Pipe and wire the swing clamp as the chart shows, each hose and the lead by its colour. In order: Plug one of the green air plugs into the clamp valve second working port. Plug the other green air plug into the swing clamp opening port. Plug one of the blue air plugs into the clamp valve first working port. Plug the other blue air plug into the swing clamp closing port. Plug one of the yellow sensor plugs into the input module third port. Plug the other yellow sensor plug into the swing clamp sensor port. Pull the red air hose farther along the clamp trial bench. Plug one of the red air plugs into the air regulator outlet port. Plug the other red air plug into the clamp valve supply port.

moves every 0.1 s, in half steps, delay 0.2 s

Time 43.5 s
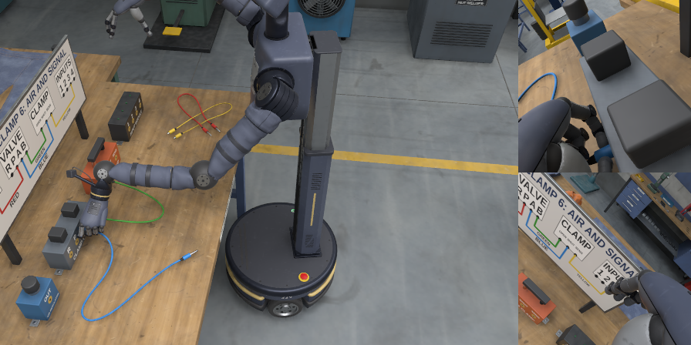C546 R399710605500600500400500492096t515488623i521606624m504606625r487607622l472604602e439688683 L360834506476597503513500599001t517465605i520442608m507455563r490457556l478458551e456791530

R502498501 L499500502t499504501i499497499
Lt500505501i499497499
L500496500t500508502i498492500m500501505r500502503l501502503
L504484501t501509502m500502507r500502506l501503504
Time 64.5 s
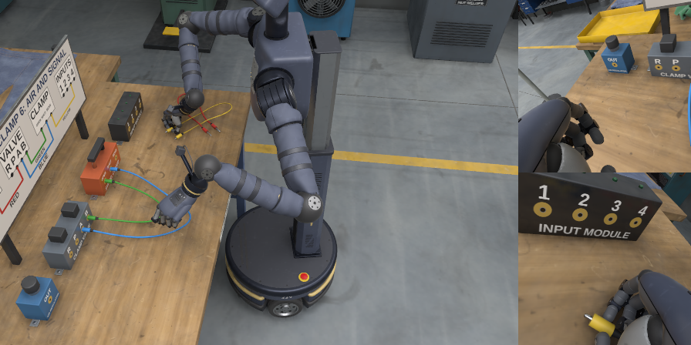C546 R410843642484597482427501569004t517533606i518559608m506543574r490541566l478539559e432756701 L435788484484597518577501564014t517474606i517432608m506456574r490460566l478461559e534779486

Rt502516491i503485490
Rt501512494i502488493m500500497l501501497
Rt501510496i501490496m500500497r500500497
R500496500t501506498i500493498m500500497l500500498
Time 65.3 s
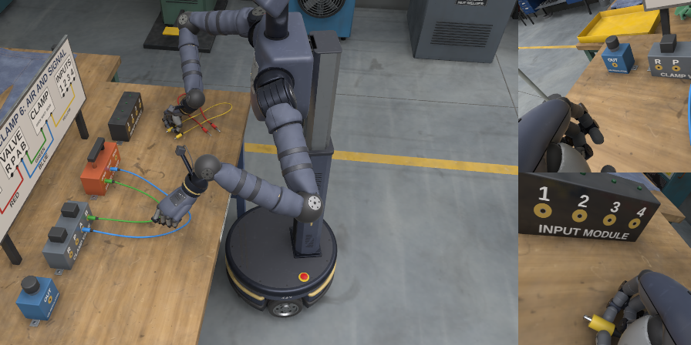C546 R410840642484597483428500570002t518534606i518558608m506543568r490540560l479540555e432754701 L435788484484597518577501564014t517474606i517432608m506456574r490460566l478461559e534779486

R498458506500542500500t501509495i502490494m500500497l500501498 L500500500
R498466506500544500500t502511495i502488493m500501498l500501498
R497474510500544500500t502512494i502487492m500501498r499501499e490492480
R497478515500544500500r499501499e485474477
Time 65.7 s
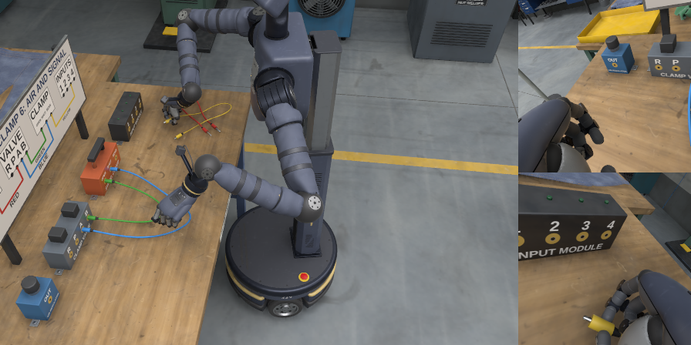C546 R410830643479597487449500586001t517534606i519557608m506544564r490541557l478541552e431753699 L435788484484597518577501564014t517474606i517432608m506456574r490460566l478461559e534779486

R496484519503546500500t502509496i499491494m500501499l500500499e483468475
R494494525503546500500t502508496i501492495r500501499e490482483
R492502524500544500500t502510495i502490494e493482490
R490508525500542500500t502507497i501492496r500501499e496492492
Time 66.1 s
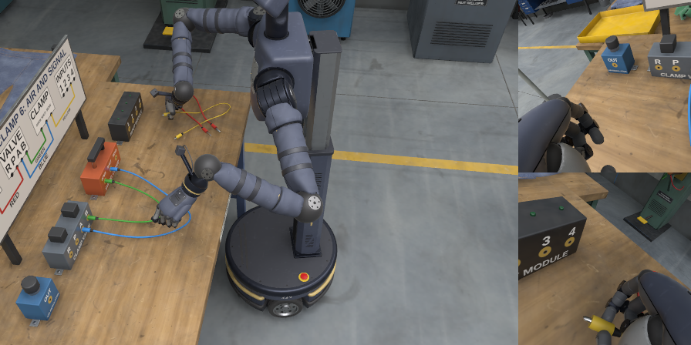C546 R409826647476597496482500598002t517534606i519557608m506545563r490542556l478542551e428748695 L435788484484597518577501564014t517474606i517432608m506456574r490460566l478461559e534779486

R479518522500532500500i500491495e499506494
R469526515500520500500i500492495e499510492
R466522510500510500500e499510492
R466518505500504500500
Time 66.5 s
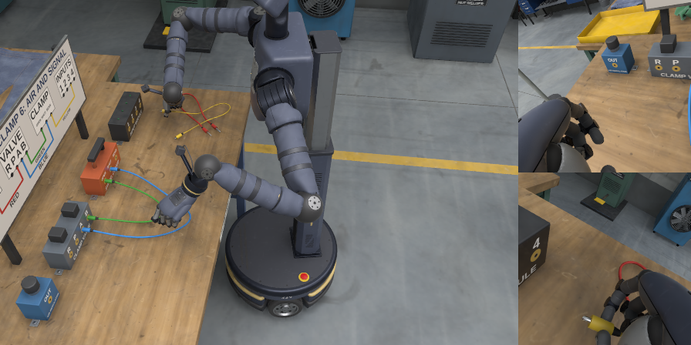C546 R405829652475597503510500600002t518534606i519557608m506545562r490543556l478542551e427748693 L435788484484597518577501564014t517474606i517432608m506456574r490460566l478461559e534779486

R470516503
R475512504
R486508502
hold
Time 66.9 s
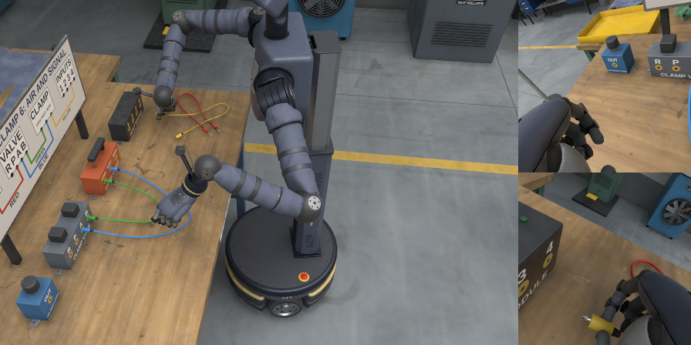C546 R398833654476597504513500599002t518534606i520557608m506545562r490543556l478542550e427750691 L435788484484597518577501564014t517474606i517432608m506456574r490460566l478461559e534779486

hold
R500498500
hold
hold
R475498504500502497500
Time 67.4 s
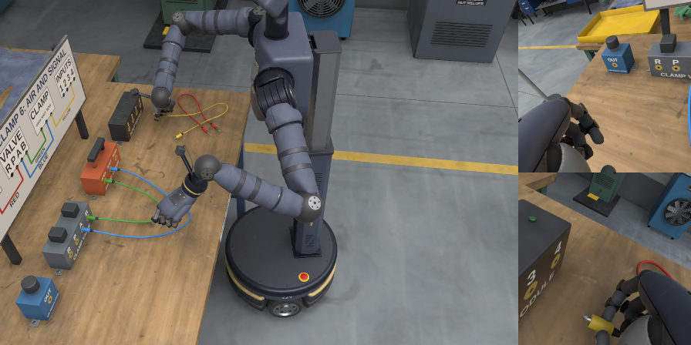C546 R397834654476597503513500599002t518534606i520557608m506545562r490543556l478542550e427750691 L435788484484597518577501564014t517474606i517432608m506456574r490460566l478461559e534779486

R450498508499504494500
R440500508497504493500
R440500508497504493500
R454498506
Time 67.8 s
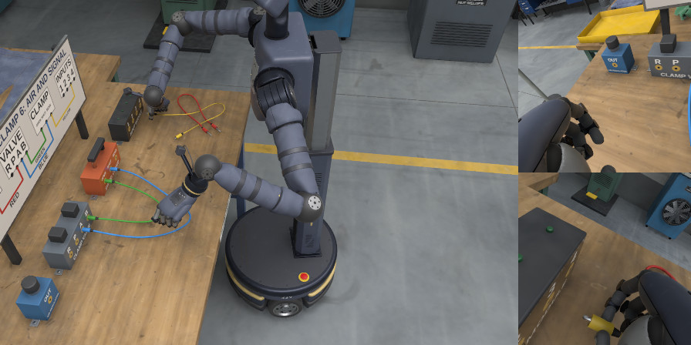C546 R388834655479598503515500599002t518534606i520557608m506545562r490543556l478542550e426750689 L435788484484597518577501564014t517474606i517432608m506456574r490460566l478461559e534779486

R472498502
R484500501
R489500502
R484500501t503509496i501490495
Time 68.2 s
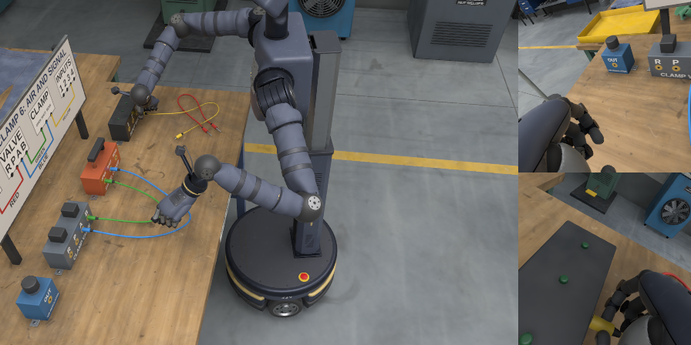C546 R381834656481598503516500599002t518534606i520557608m506545562r490543556l478542550e425750686 L435788484484597518577501564014t517474606i517432608m506456574r490460566l478461559e534779486

R478500499t503511495i501489493
R476498500t503512494i501487492
R474498498t503514493i502486491
R476498500t504515492i503484490
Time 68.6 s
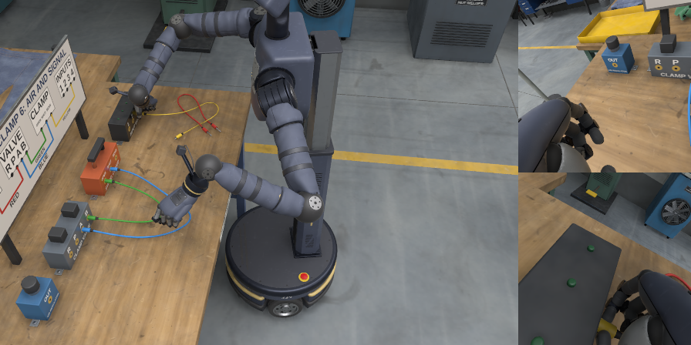C546 R379834656481598503516500599002t517535606i519557607m506545562r490543556l478542550e425750685 L436788484484597518577501564014t517474606i517432608m506456574r490460566l478461559e534779486

R480500498t505515492i501483488
hold
R485500497i503483489
hold
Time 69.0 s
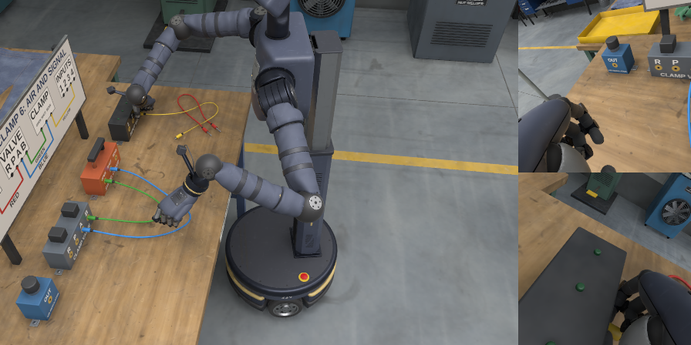C546 R377834656481598503517500599001t517535605i518558608m506545562r490543556l478542550e425750684 L436788484484597518577501564014t517474606i517432608m506456574r490460566l478461559e534779486

hold
R493500500
R499502502
R502502501
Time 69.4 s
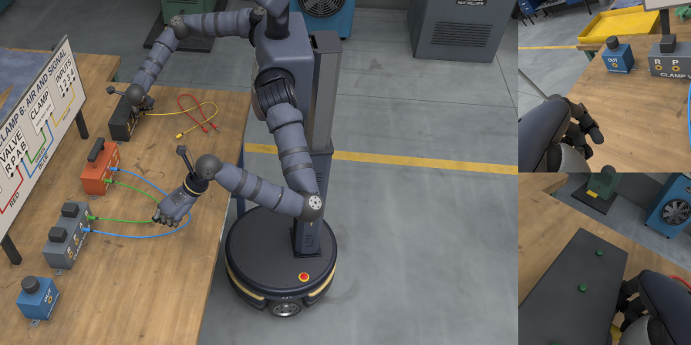C546 R377833656481598503516500599001t517535605i519557608m506545562r490543556l478542550e425750684 L436788484484597518577501564014t517474606i517432608m506456574r490460566l478461559e534779486

R506502502
hold
hold
hold
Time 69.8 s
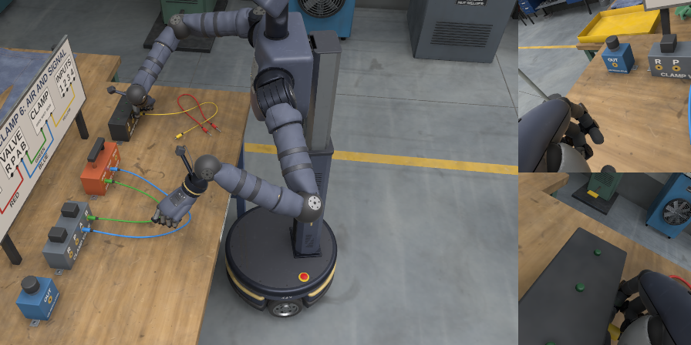C546 R378834656480598503516500599001t519535605i519557608m506545562r490543556l478542550e425750685 L435788483484597518577501564014t517474606i517432608m506456574r490460566l478461559e534779486

R502502501t501508496i501491495
R500502503t499500500i500499500 L499500502
R499502502t500498500i500501500 L500500500
R499502502t501497500i501503500
R500500503t501496500i500503500
R500496503t500493501i499509500m500499503r500499502l500499501
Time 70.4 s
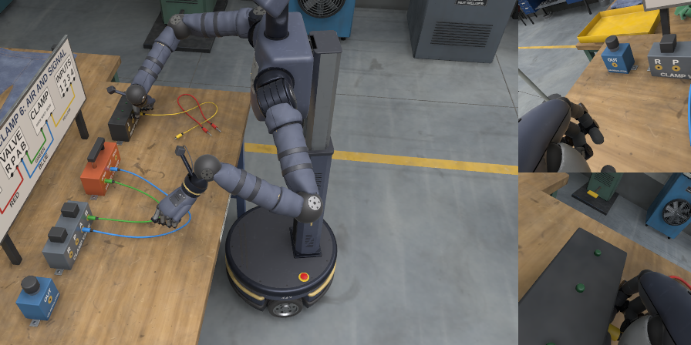C546 R377834656481598503516500599003t517533605i519558608m506545562r490543556l478542550e425750685 L435788483484597518577501564014t517474606i517432608m506456574r490460566l478461559e534779486

R503482500t499492502m500499506r500497503l501498505
R510470497t499495501i499506500r500498506l500499504
R524456495500492500500t499499500i499502500m500500506r500499504l501498504 L502498501
R541446490502482501500m500500506r500500503l501499504
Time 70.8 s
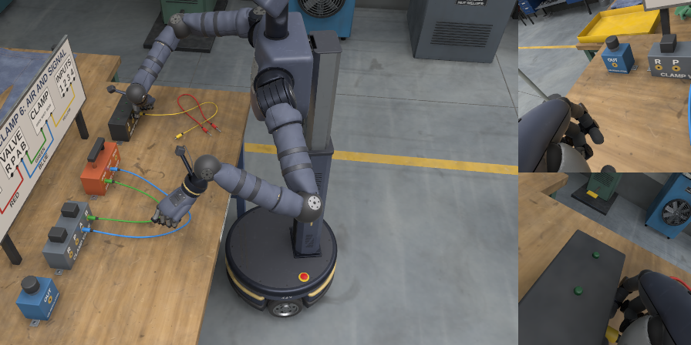C546 R378831656481598503516500599015t518525607i518567608m506544567r490541558l478540553e425748687 L435788484484597518577501564014t517474606i517432608m506456574r490460566l478461559e534779486

R566442481500468503500r500500502l501499504
R587446472499458502500t500501500m500500503r500500502l500500504
R601462467502454501500r500500502l500500502
R604482459502452501500r500500502
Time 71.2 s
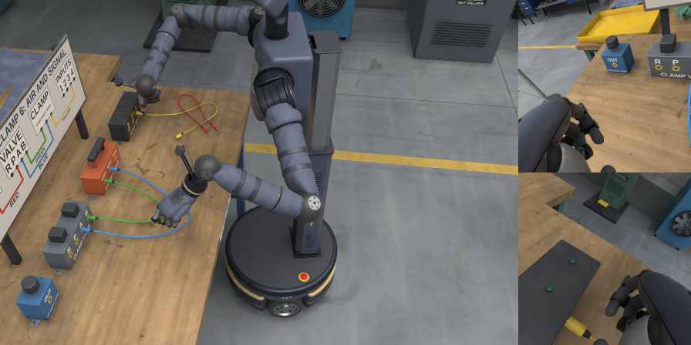C546 R390819653479598499498500600015t517526606i517568608m506544573r490540562l479539558e427739695 L435788484484597518577501564014t517474606i517432608m506456574r490460566l478461559e534779486

R602506455499450502500r500500502
R598532457499448502500r500500502
R583552464499452502500
R564560472500460500500
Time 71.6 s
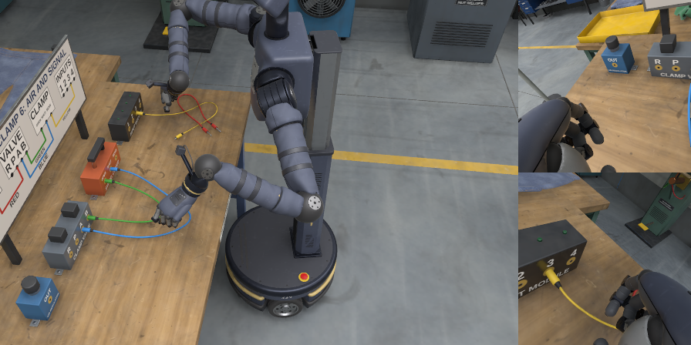C546 R412817643478597491460500592015t517526606i517568608m506544574r490540565l478539559e427739694 L435788484484597518577501564014t517474606i517432608m506456574r490460566l478461559e534778486

R545554483500470500500
R527540490498480499500
R512520497498490499500
hold
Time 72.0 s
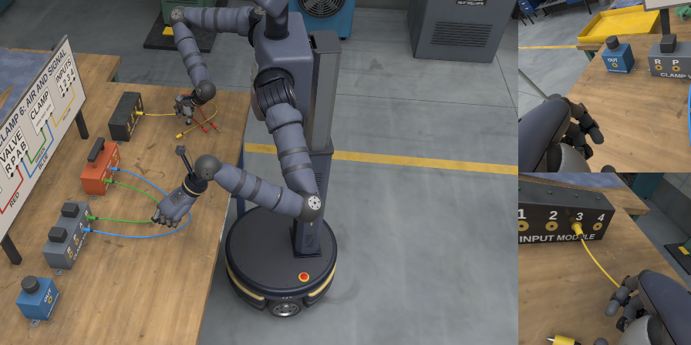C546 R425829638481597485437499577015t517526606i517568608m506544574r490540566l479539559e426747689 L435788484484597518577501564014t517474606i517432608m506456574r490460566l478461559e534778486

R502500501
hold
R498504499500498500500i500499500
R487516491500492500500t500503499i500497499r500500499
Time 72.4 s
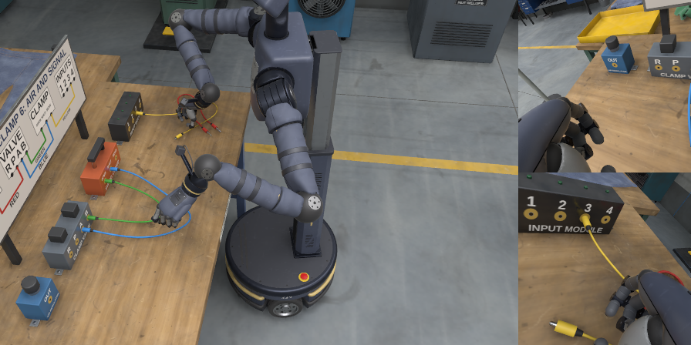C546 R426831637482597484435500576015t517526606i517568608m506544574r490540566l479539559e426747689 L435788484484597518577501564014t517474606i517432608m506456574r490460566l478461559e534779486

R477532481500488500500t500501500i500499500r500500501
R473542476500484500500t500503499i500498499r500500499
R475546477499484502500t500503500i500496500r500500501
R485540487499490502500t500504500
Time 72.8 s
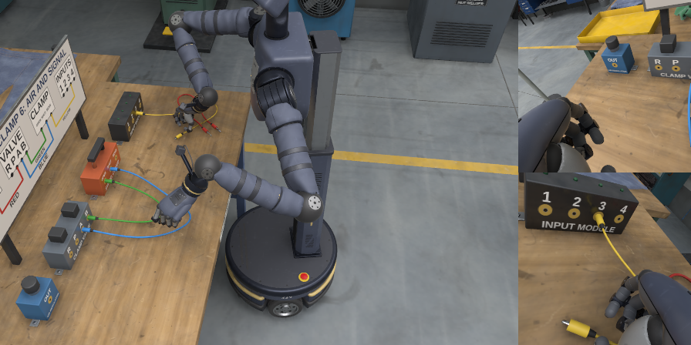C546 R422837634483597483428500570012t517528606i517566608m506544574r490540566l479539559e425749687 L435788484484597518577501564014t517474606i517432608m506456574r490460566l478461559e534779486

R495528496i500496501
R499514502t500503500i500495500
R500504500i500495500
Rt500502501i500495500
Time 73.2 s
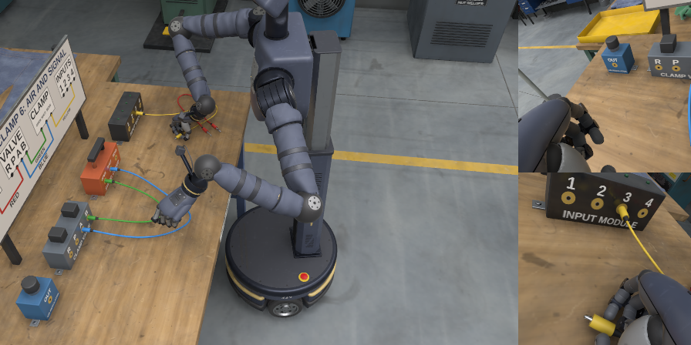C546 R420843632483597482425500566006t517532606i518561608m506544574r490540566l479539559e425752685 L435788484484597518577501564014t517474606i517432608m506456574r490460566l478461559e534778486

Rt500498501i500499500
Rt501505498i501494497m500500499r500500498l500500499
Rt502512493i503488492m500500497r500500497l501500497
Rt502517491i503484490
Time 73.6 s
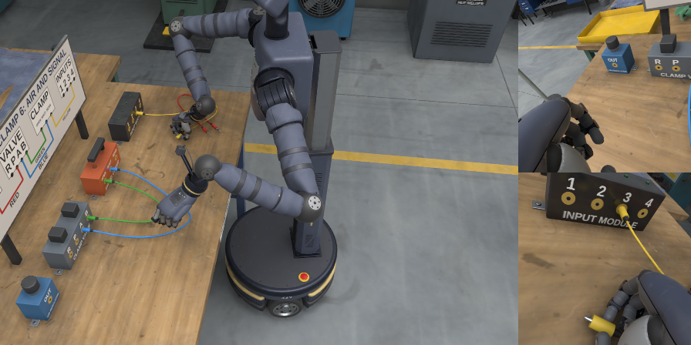C546 R420843632483597482425500566004t517533606i518559608m506544574r490540566l479539559e425753685 L435788484484597518577501564014t517474606i517432608m506456574r490460566l478461559e534779486

Rt502515492m500500497r500500497
Rt502512495i500487494m500500497r500500497l501501497
R500482500t502510496i500490495m500500497e496482499
R498460499498504499500t502511495i501488494m500500497r500500497
